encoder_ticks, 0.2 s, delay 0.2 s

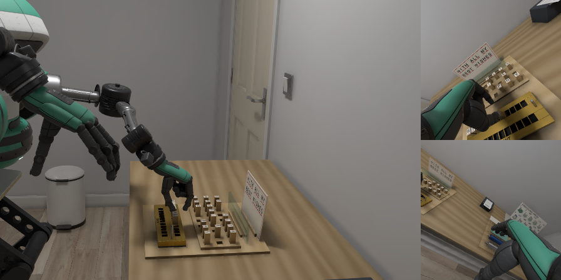R joints -35 70 87 117 90 -98 7, 338 -480 339, 0 0 -100, 100 0 0, 96, tips 15 -12 123, 21 106 124, 4 106 125, -13 107 122, -28 104 102. L joints 89 19 -95 98 41 -82 91, 528 -29 78, 4 0 -100, -99 -9 -4, 8, tips 15 -30 124, 15 -64 125, 7 -43 69, -10 -40 61, -22 -40 55. Torso joints 240. Base. Camera 470 -1180 579, 11 96 -26, 99 -11 4
1648,2844,3038,3380,3071,937,2129,96,15,-12,123,21,106,124,4,106,125,-13,107,122,-28,104,102,3059,2270,963,3168,2514,1120,3080,8,15,-30,124,15,-64,125,7,-43,69,-10,-40,61,-22,-40,55,240,0,0,2048

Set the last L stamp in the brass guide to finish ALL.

1648,2843,3038,3381,3071,937,2129,96,15,-12,123,21,106,124,4,106,125,-13,107,122,-28,104,102,3060,2170,990,2903,2570,1227,2933,9,15,-30,124,15,-64,125,7,-43,74,-10,-40,64,-21,-39,59,240,0,0,2048
